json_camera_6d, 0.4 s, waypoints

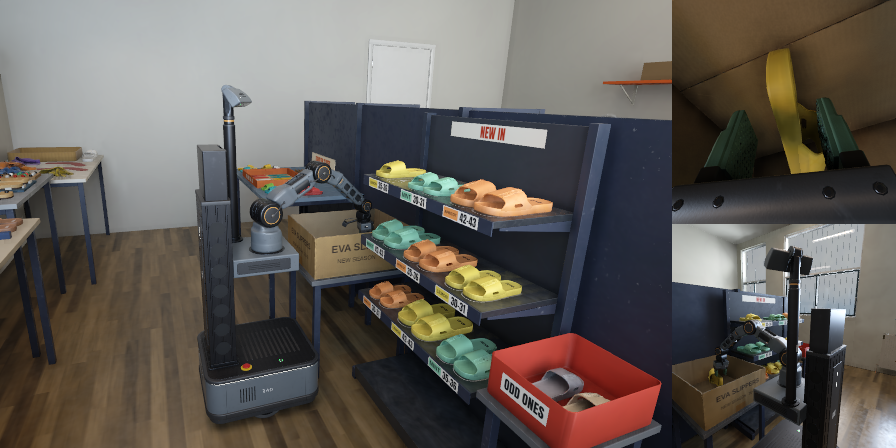R 152 80 2291, 7 93 35, -19 -33 92, 55. Base. Camera 1375, 3 -96 -27
{"arm": {"position": [0.152, 0.080, 2.291], "rotation": [-0.979, 0.133, -0.156, -0.193, -0.332, 0.924], "gripper": 0.055}, "base": [0.000, 0.000, 0.000]}

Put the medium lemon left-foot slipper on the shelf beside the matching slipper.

{"arm": {"position": [0.157, 0.123, 2.308], "rotation": [-0.978, 0.132, -0.159, -0.194, -0.323, 0.926], "gripper": 0.055}, "base": [0.000, 0.000, 0.000]}
